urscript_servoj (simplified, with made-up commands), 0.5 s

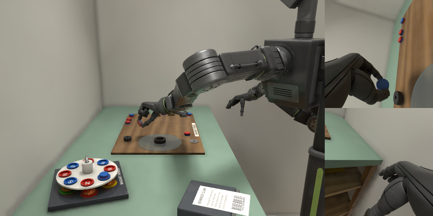R joints -10 12 -7 135 12 -71 23, 430 -146 13, 20 29 -93, 98 -5 20, 81, tips 13 -10 103, 18 89 104, 3 90 105, -11 90 102, -24 88 86. L joints 61 98 -94 130 -9 -55 74, 434 463 82, 35 52 -78, -92 6 -38, 11, tips 13 -22 104, 13 -54 105, 6 -38 53, -8 -35 48, -18 -35 43. Torso joints 715. Base. Camera -411 1044 430, 75 -61 -27, -63 -77 -1
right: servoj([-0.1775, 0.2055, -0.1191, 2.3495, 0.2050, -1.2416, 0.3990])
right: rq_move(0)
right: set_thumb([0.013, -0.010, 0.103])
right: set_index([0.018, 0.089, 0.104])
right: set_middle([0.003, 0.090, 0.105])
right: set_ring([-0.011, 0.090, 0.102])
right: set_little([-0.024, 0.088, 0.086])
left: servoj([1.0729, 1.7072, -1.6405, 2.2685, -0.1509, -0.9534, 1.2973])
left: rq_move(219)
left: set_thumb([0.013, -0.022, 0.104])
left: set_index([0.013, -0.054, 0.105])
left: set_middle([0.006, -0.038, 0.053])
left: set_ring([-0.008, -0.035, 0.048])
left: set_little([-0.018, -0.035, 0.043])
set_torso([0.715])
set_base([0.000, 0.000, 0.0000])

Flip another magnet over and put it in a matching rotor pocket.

right: servoj([-0.1743, 0.2052, -0.1194, 2.3519, 0.2042, -1.2473, 0.3999])
left: servoj([1.1818, 1.9066, -1.7509, 2.2100, -0.1698, -0.8551, 1.7021])
left: rq_move(255)
left: set_thumb([0.015, -0.038, 0.099])
left: set_index([0.015, -0.038, 0.099])
left: set_ring([-0.008, -0.035, 0.047])
left: set_little([-0.018, -0.034, 0.043])
set_torso([0.714])
set_base([0.000, 0.000, -0.0003])
